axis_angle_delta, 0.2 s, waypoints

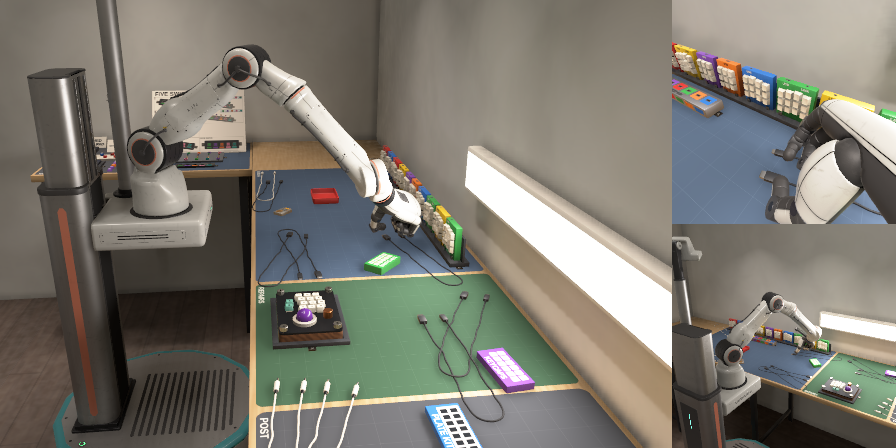R 707 -45 36, -13 50 -86, 97 25 0, 12, tips 24 43 154, 25 91 156, 9 61 105, -14 57 94, -30 56 85. Base. Camera 353 -1647 659, 12 93 -35, 99 -12 1

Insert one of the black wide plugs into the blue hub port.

position: -0.2 1.3 -2.4; rotation: -0.28 -0.86 -0.44 0.2; gripper: 1.2; thumb: 0.0 -0.1 0.0; index: 0.0 0.0 0.0; middle: 0.0 0.0 -0.1; ring: 0.0 0.0 0.0; little: 0.0 0.0 0.0
base: 0.0 0.0 0.0
